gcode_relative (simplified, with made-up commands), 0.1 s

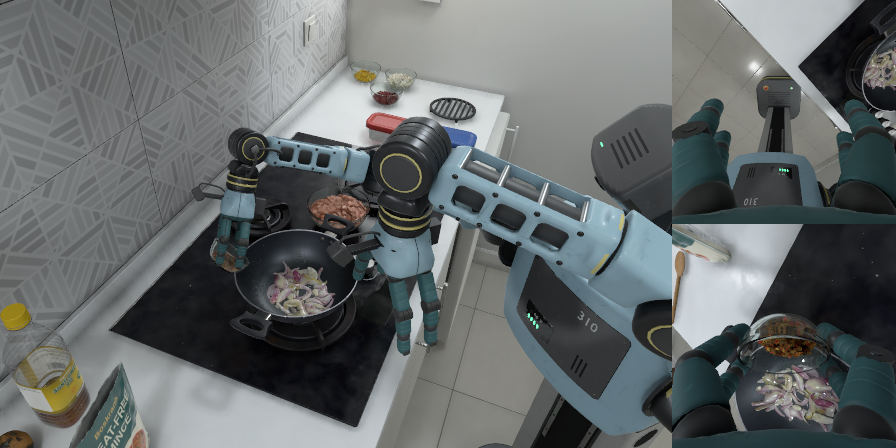R 549 -451 1061, 35 35 -87, -14 -90 -42, 62, tips 19 -40 131, 19 39 131, -19 43 131, -19 -43 131. L 409 -50 1279, 0 0 -100, 0 -100 0, 112, tips 19 66 131, 19 -66 131, -19 -66 131, -19 66 131. Camera 668 344 1790, -31 -70 -64, -92 38 3

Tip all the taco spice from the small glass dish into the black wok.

T1 G91 G1 X-2.1 Y2.7 Z0.1 A-0.4 B-1.6 C3.7 S47.3
